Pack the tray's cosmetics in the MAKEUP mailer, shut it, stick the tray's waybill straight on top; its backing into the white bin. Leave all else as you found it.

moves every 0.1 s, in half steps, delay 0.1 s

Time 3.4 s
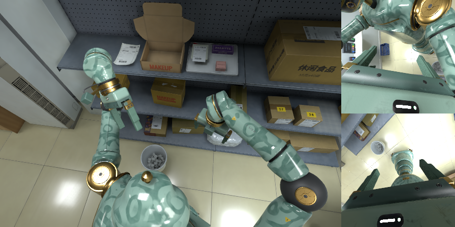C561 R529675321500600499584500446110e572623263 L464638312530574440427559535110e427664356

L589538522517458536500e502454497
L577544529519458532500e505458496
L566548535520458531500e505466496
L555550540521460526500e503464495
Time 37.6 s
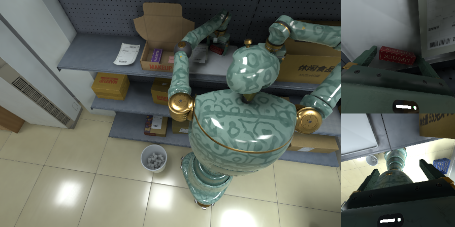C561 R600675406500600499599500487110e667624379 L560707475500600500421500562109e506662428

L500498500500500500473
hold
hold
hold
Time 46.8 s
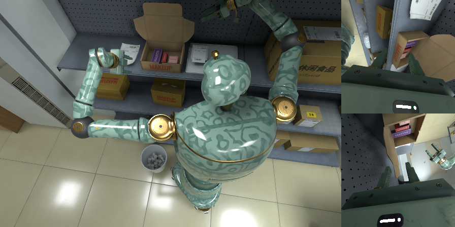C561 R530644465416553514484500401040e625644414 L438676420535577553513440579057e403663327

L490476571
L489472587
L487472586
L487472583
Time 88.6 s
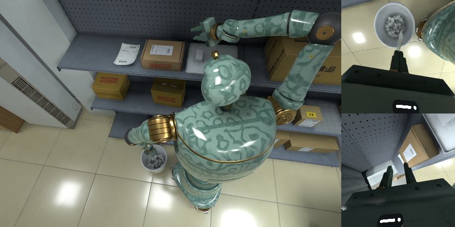C561 R518648440437550560536587465030e609595370 L442855357500600500584500445000e436729342

R498536503498500499500e528554544 L498534499e495536487
R499544502e527562545 L498542499e499546487
R500552500e525566549 L499550497498500499500e508552491
R500548500e521562541 L500550500e511550495
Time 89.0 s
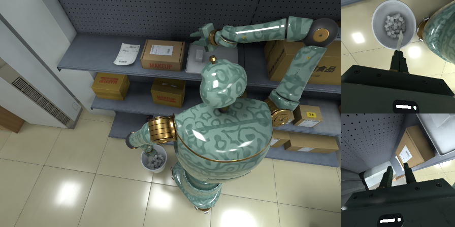C561 R518659441438551560536586465030e617609382 L442865356500600499584499445000e436740339

R500542500e515556532 L500542500e501544496
R500542500e514554529 L498540499e496542495
R500538500e512554525 L498538499e493540493
R500540500e511556527 L500540500e496542495
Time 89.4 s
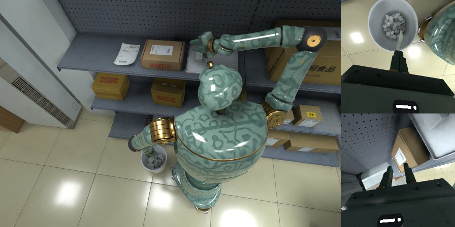C561 R518668441438550560536586465030e620621388 L442875356501600499584499445000e436750338

R500540500e511556527 L500538500e495542497
R500538500e511554527 L500538500e495540497
R501538498e509554526 L498538499e496540495
R501540498e510556528 L498540499e499542494
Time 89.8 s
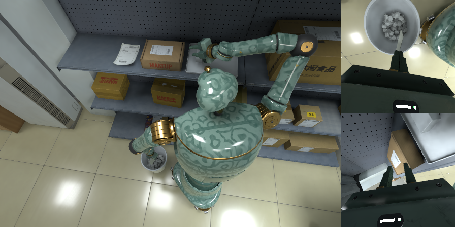C561 R518677441438550560536586465030e622633395 L442884356501600499584499445000e435759337

R501538498e507556529 L499538502e496540495
R498536499e507556529 L500538500e496540495
R499536497e506560533 L499538502e496542495
R501534496e506560533 L501536503502500501500e496540492
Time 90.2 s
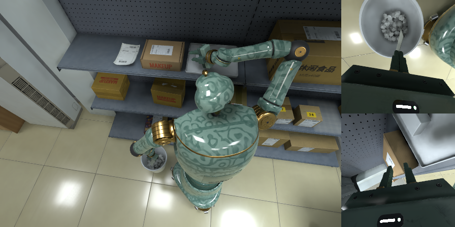C561 R518686441438550560536586465030e624646401 L442892356501600499584499445000e435768336

R501526496e506558531 L499528502e487534487
R501514496e505548528 L499516502e490522486
Re504526519 L498504503e497508491
R503500502500500500500 L501500498e501500503
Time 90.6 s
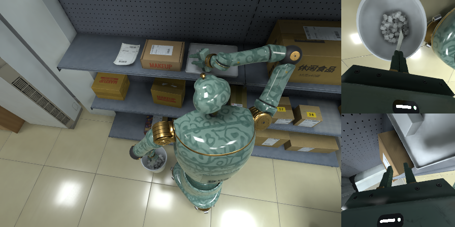C561 R518689440438550560536586465030e625654405 L442896357500600500584500445000e433772334

Le501504506
hold
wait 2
L500500500500500500530
hold
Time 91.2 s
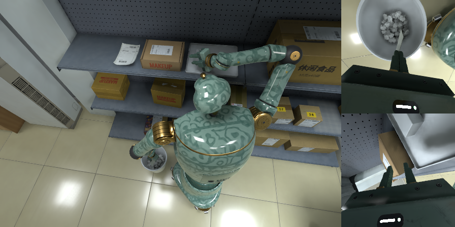C561 R518689440438550560536586465030e625654405 L442896356500600500584500445000e433772334

hold
hold
hold
hold
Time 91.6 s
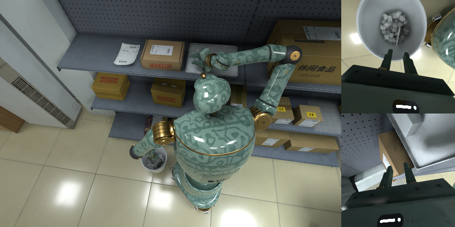C561 R518689440438550560536586465030e625654405 L442896356500600500584500445030e433772334

hold
R501492498e500502507 L502492501e503494495
R501480496e501500513 L501480503e506484492
R502500501 L500500500e499500502
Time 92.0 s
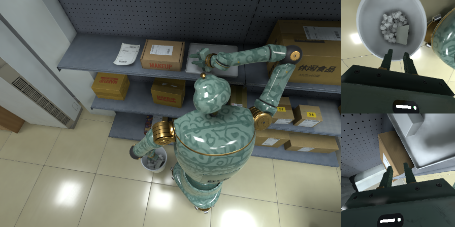C561 R518689440438550560536587465030e625654406 L442896357500600500584500445030e433772334

hold
hold
hold
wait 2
R500500500e497484483
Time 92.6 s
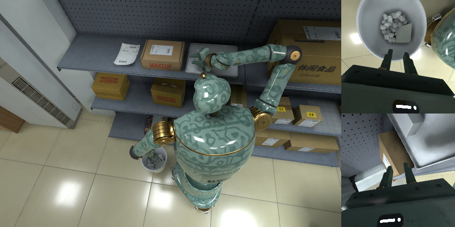C561 R518689440438550560536586465030e625654406 L442896356500600500584500445030e433772334

Re494470467
Re492464458
Re493468461
hold
